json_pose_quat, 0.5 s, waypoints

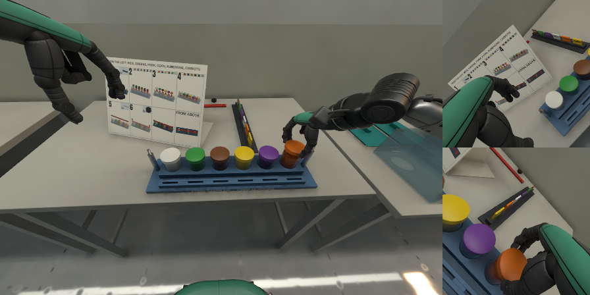R 471 -237 113, 1 0 -100, 96 26 1, 50, tips 15 12 125, 24 76 125, 6 78 125, -10 43 56, -22 42 51. L 408 201 289, 0 1 -100, -96 27 0, 70, tips 14 -4 124, 23 -89 125, 6 -89 125, -10 -40 66, -21 -39 60. Base. Head -2 34. Camera 160 -4 412, 72 -3 -70, -4 -100 1
{"right": {"position": [0.471, -0.237, 0.113], "rotation": [0.004, 0.607, 0.795, 0.004], "gripper": 0.050, "thumb": [0.015, 0.012, 0.125], "index": [0.024, 0.076, 0.125], "middle": [0.006, 0.078, 0.125], "ring": [-0.010, 0.043, 0.056], "little": [-0.022, 0.042, 0.051]}, "left": {"position": [0.408, 0.201, 0.289], "rotation": [0.002, -0.606, 0.796, 0.002], "gripper": 0.070, "thumb": [0.014, -0.004, 0.124], "index": [0.023, -0.089, 0.125], "middle": [0.006, -0.089, 0.125], "ring": [-0.010, -0.040, 0.066], "little": [-0.021, -0.039, 0.060]}, "base": [0.000, 0.000, 0.000], "head": [-0.040, 0.602]}

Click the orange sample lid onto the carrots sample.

{"right": {"position": [0.470, -0.236, 0.086], "rotation": [0.007, 0.607, 0.795, 0.000], "gripper": 0.036, "thumb": [0.017, 0.039, 0.120], "index": [0.023, 0.063, 0.122], "middle": [0.006, 0.064, 0.122], "little": [-0.021, 0.041, 0.051]}, "left": {"thumb": [0.015, -0.003, 0.124], "ring": [-0.010, -0.040, 0.065]}, "head": [-0.038, 0.600]}
